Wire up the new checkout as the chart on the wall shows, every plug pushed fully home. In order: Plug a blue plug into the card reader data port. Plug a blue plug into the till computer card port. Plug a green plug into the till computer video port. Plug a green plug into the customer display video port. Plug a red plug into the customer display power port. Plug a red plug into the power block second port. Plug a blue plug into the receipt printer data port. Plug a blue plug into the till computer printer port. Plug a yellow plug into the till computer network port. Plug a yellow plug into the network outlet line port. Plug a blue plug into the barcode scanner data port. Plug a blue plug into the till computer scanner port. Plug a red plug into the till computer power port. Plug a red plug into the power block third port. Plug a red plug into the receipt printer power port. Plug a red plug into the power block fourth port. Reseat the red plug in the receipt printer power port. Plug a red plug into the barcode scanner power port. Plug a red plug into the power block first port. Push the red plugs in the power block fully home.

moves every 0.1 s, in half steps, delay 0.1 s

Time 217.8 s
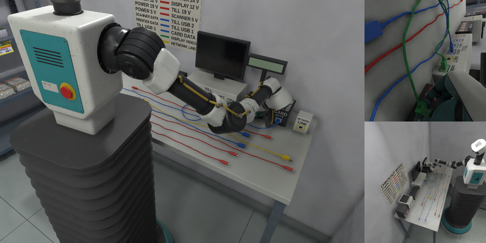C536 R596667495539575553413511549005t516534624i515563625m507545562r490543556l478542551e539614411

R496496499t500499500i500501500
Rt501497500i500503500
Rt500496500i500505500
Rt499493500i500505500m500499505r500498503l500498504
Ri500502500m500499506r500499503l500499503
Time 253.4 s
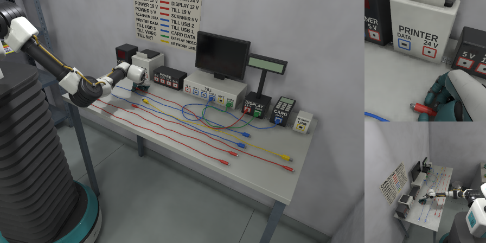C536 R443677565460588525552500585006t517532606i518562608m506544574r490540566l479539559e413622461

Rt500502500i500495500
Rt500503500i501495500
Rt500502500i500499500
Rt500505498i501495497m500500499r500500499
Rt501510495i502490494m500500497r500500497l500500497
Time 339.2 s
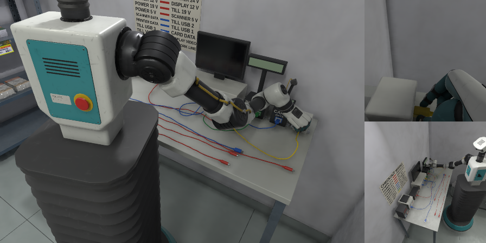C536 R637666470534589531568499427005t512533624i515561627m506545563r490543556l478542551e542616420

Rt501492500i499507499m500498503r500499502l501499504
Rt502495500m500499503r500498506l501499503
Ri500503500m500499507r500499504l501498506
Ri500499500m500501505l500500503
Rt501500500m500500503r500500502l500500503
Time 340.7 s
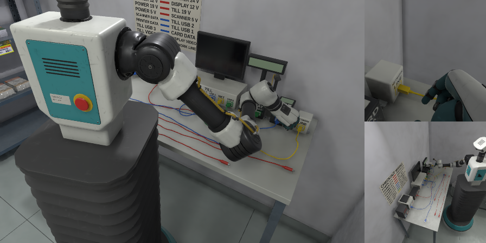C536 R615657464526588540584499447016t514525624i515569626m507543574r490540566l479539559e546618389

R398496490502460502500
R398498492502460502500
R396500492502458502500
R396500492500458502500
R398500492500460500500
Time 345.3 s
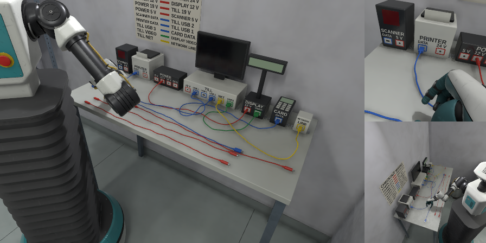C536 R414661549461587531561500579016t514525624i515569626m507543574r490540566l479539559e453615438

B521536526
B518530521
B514523516
B510516511
B505508506
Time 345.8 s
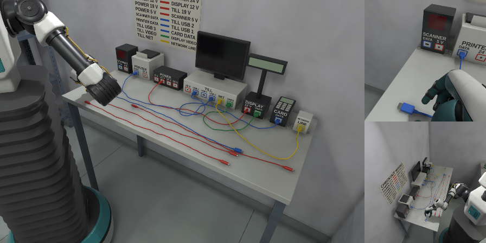C536 R387661559458587527554500584016t514525624i515569626m507543574r490540566l479539559e432615454

hold
hold
hold
hold
hold
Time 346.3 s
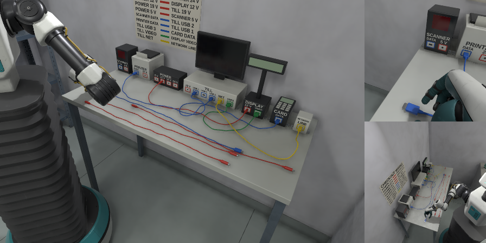C536 R387661559458587527554500584016t514525624i515569626m507543574r490540566l479539559e431615455

hold
hold
hold
hold
R496522522
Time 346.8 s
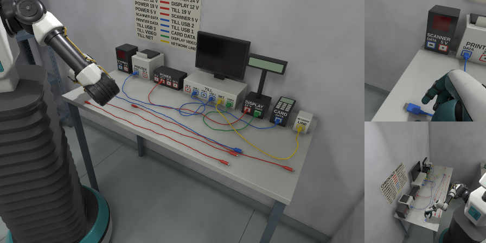C536 R386661559458587527554500584016t514525624i515569626m507543574r490540566l479539559e431615454

R493544539500502500500
R491546541
R491532527
R494526513
R495522505t500505500i500494500
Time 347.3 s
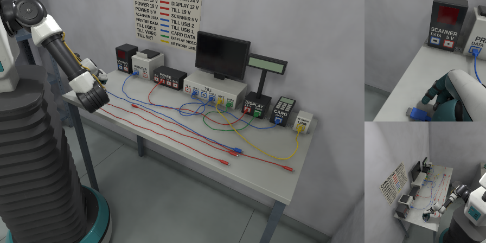C536 R385670567458587527554500584016t514525624i515569626m507543574r490540566l479539559e420625457

R495514503
R496508501t500505500i500493500
Rt500504500i500493500
R498504500498500500500t500504500i501493500
Rt500504500i501493500
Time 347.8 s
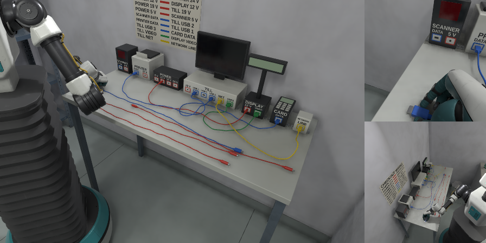C536 R385672567458586528554500584006t515530625i515560626m507543574r490540566l479539559e417627456

Rt500504499i501494498
R498504502t500511496i502488495m500500497r500500498l500501498
Rt501518494i503483493r500500497l501500497
Rt501519494m500500497r500500497l501501497
Ri503484494m500500497r500500497l501501497
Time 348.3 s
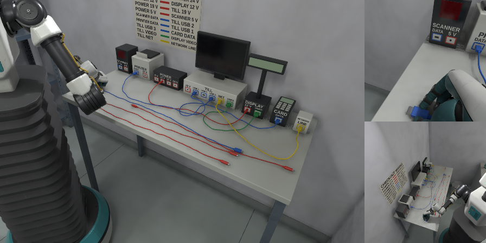C536 R385672567458586527554500584005t516531624i516557626m507544571r490540564l479539557e417627457

Rm500500497r500500497
Rm500500497r500500497l500500498
Rm500500497r500500497l500500498
hold
Rm500500497r500501498l500501498
R498490502
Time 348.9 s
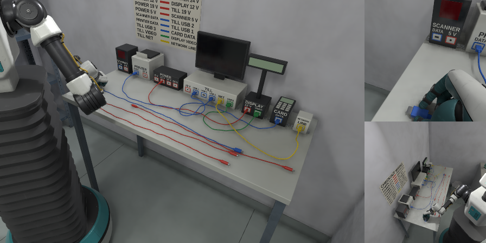C536 R385672567458586527554500584004t516531624i517557626m507544567r490540559l479540553e417627457

R498466502500502498500
R501450508500510500500t501515495i501485494m500501498r499501498l500501499
R503450517500524500500t502510498i501491497
R504460523500536500500t502508498i501492497r500501499
R503470527500540500500t502509498r500502500
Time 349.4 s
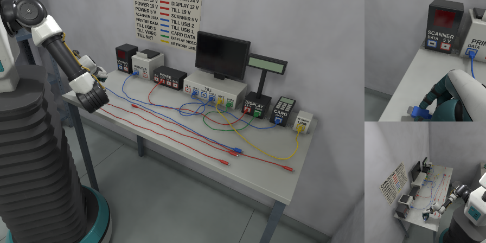C536 R386664569461587531563500578005t515531624i516558626m507545563r490542556l478542551e415630460

R505476529500542498500t501511497i501489497
R507480530500542498500t502513496i502488496
R507482530500542500500t502515496i503486495r500500499
R509486532500540500500t502516495i503484494
R508490534500540500500t502514496i502486495
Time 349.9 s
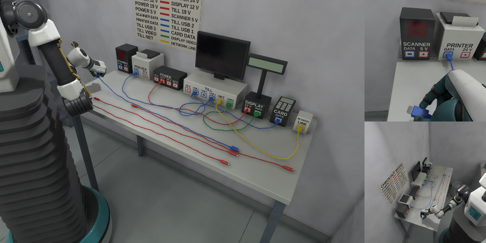C536 R389659577474586543587500550005t516531624i517558626m507545563r490543556l478542551e396639469

R508494534498542498500t501509498i500491497
R506496534498542498500t501508498i500492497
R508496536500542500500t501509497i501491497
R508498536500540500500t501509498i501492498
R510498536500540500500
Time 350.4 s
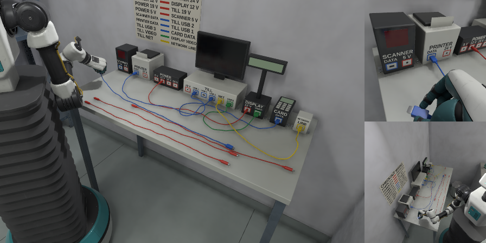C536 R392658585490587549598500520005t516531624i516558626m507545563r490543556l478542551e385642481

R508498534500542498500t501508498i501491497r500500501
R510496534500542498500m500500501
R508496536500540500500
R510496536500540500500
R510496536500542500500
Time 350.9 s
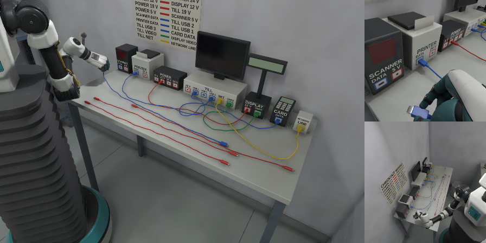C536 R395658594508587549599500484005t516531624i516558626m507545563r490543557l478542551e377640499

R510494534500542500500
R510494536500540500500
R510494534498540500500
R508494526498532500500
R502494513500516500500
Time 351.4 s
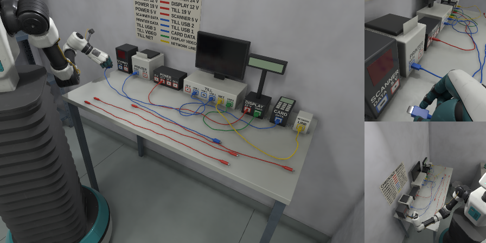C536 R399658604527587542585500447005t516531624i516558626m507545564r490543557l478542551e372631521

hold
hold
hold
hold
R500498498
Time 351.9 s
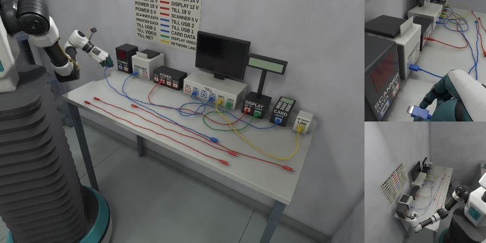C536 R399658605528587541583500444005t516531624i516558626m507545564r490543557l478542551e371630522

R501496496
R501496496
hold
hold
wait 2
R510514514
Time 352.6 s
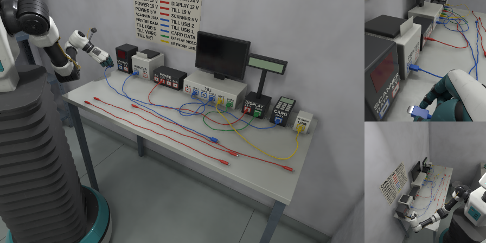C536 R400658605528587541583500444005t516531624i516558626m507545564r490543557l478542551e372631522

R521532530498498502500
R526536537496498501500
R523526532498498502500t501510497i501490497
R516516525500498502500t501512496i502488496m500500499r500500499
R513508517t501514496i502487495
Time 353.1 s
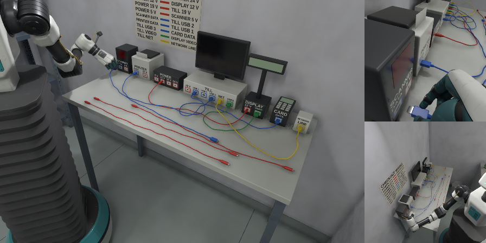C536 R405665612527588539583499444005t516531624i516559626m507545564r490543557l478542551e373627527

R506500509t501508498i501491497
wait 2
Rm500500501
hold
R500496500
R500496502500502498500
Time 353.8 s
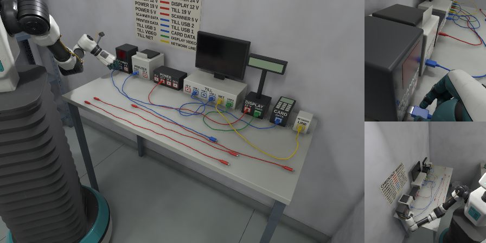C536 R406666614526588539583500445005t516531624i516558626m507545564r490543556l478542551e374625530

R501496504
R501496504502502498500
R503496505
R504496503
R502496502
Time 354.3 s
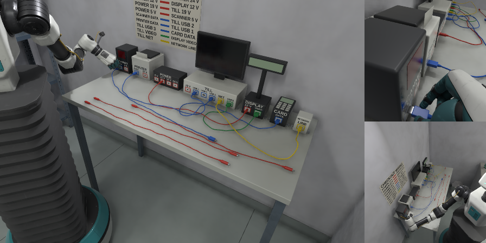C536 R407666616528587540583499444005t515531624i516558626m507545564r490543556l478542551e373624531

Rt502509497
Rt503511497i502489496
R500496500t503513497i502487496m500500499
Rt503514496i502485495
Rt503519494i503481493
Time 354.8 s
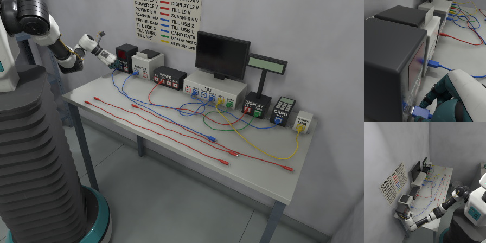C536 R407666616528587540583499444005t515532624i516559626m507545563r490543556l478542551e373624532

R502496502498504500500t505529488i506471486m500500501
R501496506498510500500t506532485i507468483
R501494508498512500500t506533485i507467482m499500500
R501492508500510500500
R503492507
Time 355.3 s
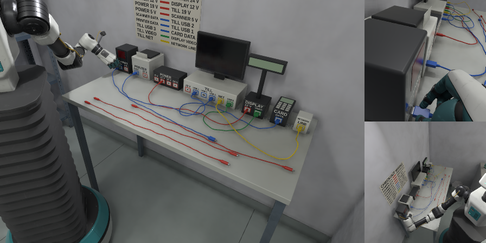C536 R407666617530588536579498438003t514533624i516558626m506545563r490543556l478542551e372620536

R505494507
R503500509
R501506508
R501506508
R501500508502500500500t509531486
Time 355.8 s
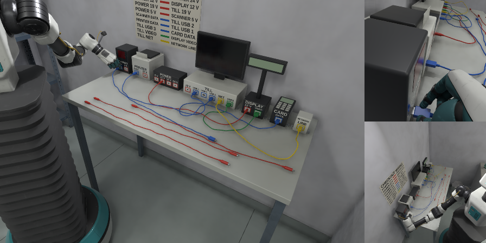C536 R408667617531588536578498438003t512534623i516559626m506545563r490543556l478542551e372619537

R503494509
R503488509
R503488509
hold
R503500509t510531486i507466483
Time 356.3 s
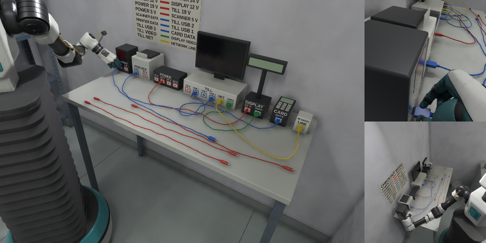C536 R408666617530588536578499437003t512534623i516559626m506545563r490543556l478542551e372618537

R502504511
R502504511
hold
R504498511
R506496511
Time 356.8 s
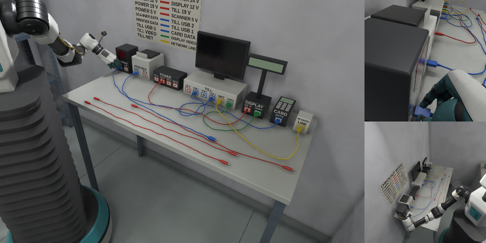C536 R408666618530588536578499437002t513534623i516559626m506545563r490543556l478542551e372618538

Rt510530486
R503496507
hold
hold
R500496500
R499496496t507523491i505473488
